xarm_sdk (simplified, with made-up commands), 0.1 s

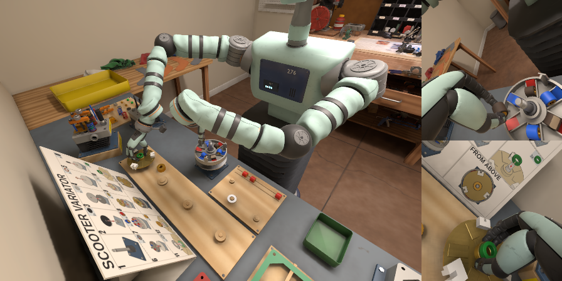R 600 -305 35, 2 0 -100, 100 -8 2, 23, tips 12 20 104, 20 55 105, 5 56 105. L 432 -104 148, 1 0 -100, 79 61 1, 4, tips 13 -28 104, 13 -52 105, 6 -37 56. Base. Camera 770 292 580, -52 -54 -66, -70 71 -4
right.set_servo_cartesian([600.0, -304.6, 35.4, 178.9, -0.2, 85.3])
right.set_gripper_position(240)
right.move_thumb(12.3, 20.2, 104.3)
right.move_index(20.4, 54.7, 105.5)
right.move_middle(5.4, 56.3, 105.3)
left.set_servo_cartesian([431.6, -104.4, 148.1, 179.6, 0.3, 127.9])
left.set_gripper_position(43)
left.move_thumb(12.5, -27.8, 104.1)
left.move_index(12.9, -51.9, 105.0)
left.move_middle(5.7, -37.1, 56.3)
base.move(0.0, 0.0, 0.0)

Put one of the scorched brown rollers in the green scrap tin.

right.set_servo_cartesian([599.8, -304.2, 36.5, 178.9, -0.1, 85.3])
right.set_gripper_position(77)
right.move_thumb(13.4, 34.0, 100.9)
right.move_index(19.0, 46.8, 103.3)
right.move_middle(5.2, 49.6, 102.9)
left.set_servo_cartesian([428.5, -63.2, 156.5, 180.1, 0.2, 135.4])
left.set_gripper_position(0)
left.move_thumb(13.7, -43.0, 98.6)
left.move_index(15.2, -37.2, 99.9)
left.move_middle(5.7, -37.1, 54.3)
